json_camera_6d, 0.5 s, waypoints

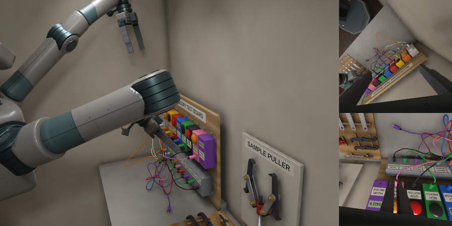R 24 138 1127, 66 67 34, -21 -27 94, 7. L -156 -304 1363, 28 94 21, 28 -29 92, 128. Base. Camera 1572, -6 -96 -28
{"right": {"position": [0.024, 0.138, 1.127], "rotation": [-0.718, 0.695, 0.042, -0.207, -0.270, 0.940], "gripper": 0.007}, "left": {"position": [-0.156, -0.304, 1.363], "rotation": [-0.919, 0.196, 0.343, 0.280, -0.290, 0.915], "gripper": 0.128}, "base": [0.000, 0.000, 0.000]}

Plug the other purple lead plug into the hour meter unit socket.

{"right": {"position": [-0.021, 0.175, 1.135], "rotation": [-0.710, 0.521, 0.474, 0.384, -0.279, 0.880], "gripper": 0.008}, "left": {"position": [-0.156, -0.304, 1.364], "rotation": [-0.920, 0.197, 0.339, 0.276, -0.290, 0.916], "gripper": 0.128}, "base": [0.000, 0.000, 0.000]}
